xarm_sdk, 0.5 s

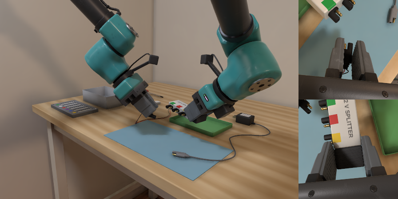R 735 -88 89, 1 74 -67, 100 -3 -1, 39. L 662 19 83, 44 -52 -73, -81 -58 -7, 16. Camera 275 -462 279, 60 75 -26, 78 -62 1
right.set_servo_cartesian([735.3, -88.1, 88.6, -178.9, -47.6, 87.7])
right.set_gripper_position(357)
left.set_servo_cartesian([661.7, 19.0, 83.1, -174.3, -42.9, -58.3])
left.set_gripper_position(141)

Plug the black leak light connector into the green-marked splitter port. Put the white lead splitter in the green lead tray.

right.set_servo_cartesian([731.3, -99.4, 91.1, -174.9, -49.4, 72.9])
right.set_gripper_position(267)
left.set_servo_cartesian([672.3, 4.0, 98.2, -168.4, -43.7, -48.6])
left.set_gripper_position(0)
